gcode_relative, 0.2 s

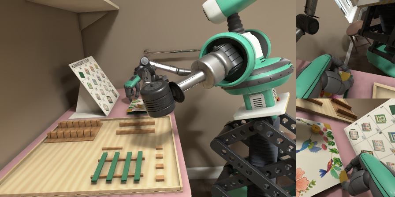R 640 29 22, 0 -1 -100, 31 95 -1, 7, tips 8 32 124, 15 65 126, 6 44 71, -10 40 63, -21 39 57. L 383 114 22, 0 0 -100, 31 95 0, 0, tips 23 -37 123, 24 -60 125, 6 -44 71, -10 -40 63, -21 -39 57. Base. Camera -164 1113 385, 53 -81 -26, -84 -53 -7

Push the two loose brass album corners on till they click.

T1 G91 G1 X5.0 Y-6.1 Z-0.5 A0.0 B0.1 C0.9 S0.0
T1 M100 (thumb) -0.1 1.0 -0.3
T1 M100 (middle) 0.0 0.1 -1.2
T1 M100 (ring) 0.0 -0.1 -1.3
T1 M100 (little) 0.1 0.7 -1.2
T2 G91 G1 X4.1 Y-9.7 Z-0.5 A-0.1 B0.2 C1.0 S0.0
T2 M100 (thumb) -1.3 3.7 2.0
T2 M100 (index) -1.0 -1.8 2.0
T2 M100 (middle) 0.0 0.0 -1.0
T2 M100 (ring) 0.0 0.1 -1.3
T2 M100 (little) 0.1 0.0 -1.3
